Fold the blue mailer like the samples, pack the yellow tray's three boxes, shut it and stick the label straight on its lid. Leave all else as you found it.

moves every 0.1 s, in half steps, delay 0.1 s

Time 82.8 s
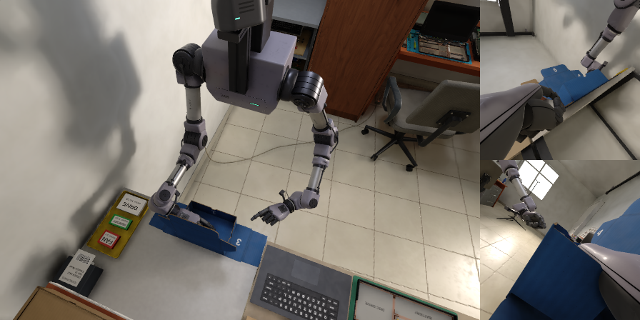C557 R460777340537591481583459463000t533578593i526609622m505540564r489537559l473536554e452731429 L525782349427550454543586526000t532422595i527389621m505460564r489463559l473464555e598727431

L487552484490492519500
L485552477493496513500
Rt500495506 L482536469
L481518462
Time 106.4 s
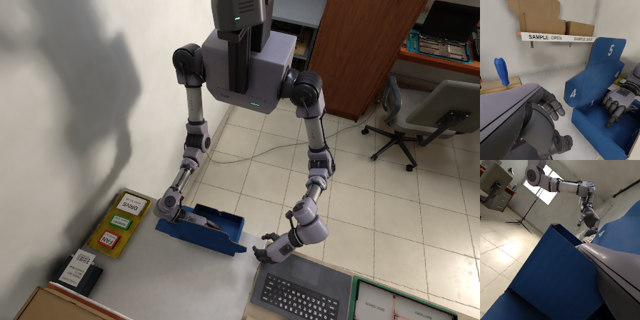C557 R467777338538591485586459470000t532578595i526610622m505540564r489537559l473536554e456728423 L521742313449579535557500582036t515479624i523428626m505427625r487427621l466427609e587726391

L455508452
R508530507 L455504484
L461502512
L470500528
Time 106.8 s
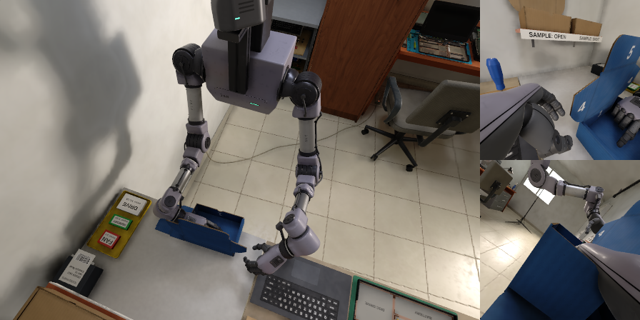C557 R467777338537591485586460470000t533578594i526610622m505540564r489537559l473536554e456728423 L512743305449578535557500582036t515479624i523428626m505427625r487427621l466427609e573727384

L489502543
L503500551
Rt500496503 L505500554
L493500554
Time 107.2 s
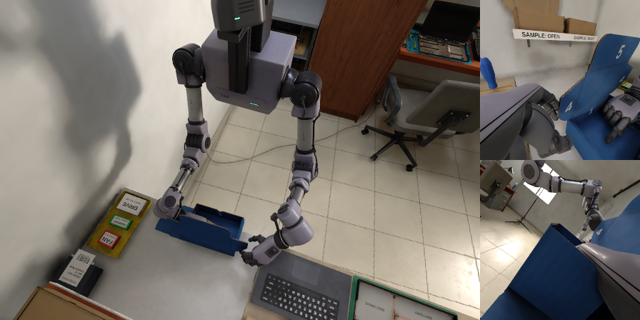C557 R467777338537591484586460470000t533578594i526610622m505540564r489537559l473536554e456728423 L510743314449579534556500583037t515479624i523426626m505427625r487427621l466427609e571730390

L478500551
Ri500497501 L466502546i500503499
Rt500497504 L454500537
L453500526i500503499
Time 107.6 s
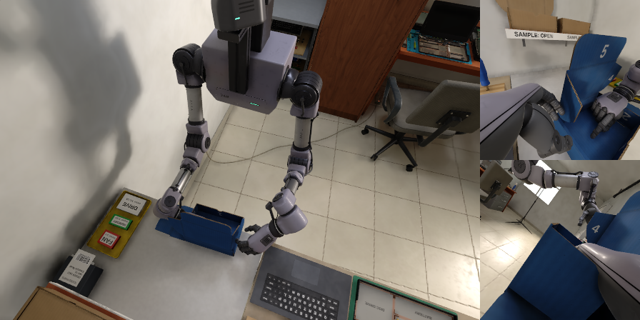C557 R467777338538591485586459470000t533578594i526610622m505540564r489537559l473536554e456728423 L505743323449579534556501583037t515479624i523427625m505427625r487427621l466427609e567734399

L468500516
Rt500497504 L491500505
Ri500497500 L519500494i500498501
L541500484
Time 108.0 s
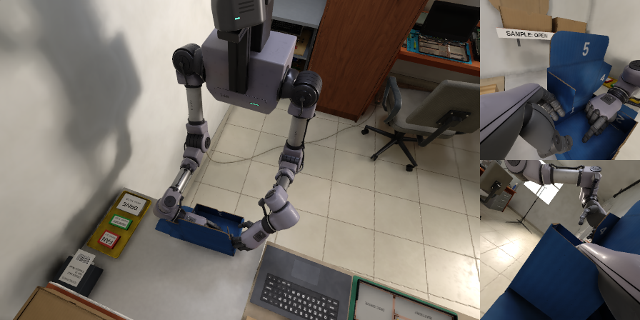C557 R467777338537591485586460470000t533578594i526610621m505540564r489537559l473536554e456728423 L500743325449579534556501583035t515479624i523430625m505427625r487427621l466427609e558735402

L559500474i500497501
Ri500495501 L568498474
Rt500496504i500497501 L576492506
L579488539
